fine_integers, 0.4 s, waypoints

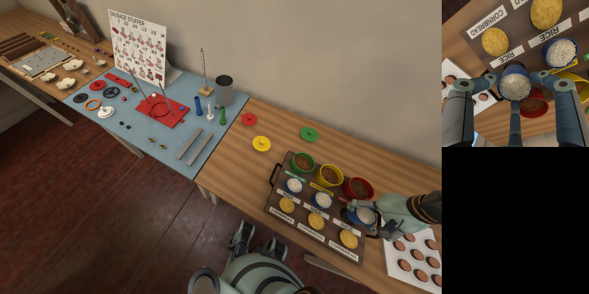R 292 -137 99, 1 -1 -100, 86 52 1, 53, tips 0 -35 146, 30 17 146, -30 17 146. Base. Camera 33 242 613, 42 24 -88, 50 -87 0
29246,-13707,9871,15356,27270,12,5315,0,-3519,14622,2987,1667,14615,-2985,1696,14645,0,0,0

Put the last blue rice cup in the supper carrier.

29451,-14085,6546,15378,27306,-104,3832,0,-2822,14476,1916,1178,14338,-1920,1089,14350,-6,-10,0
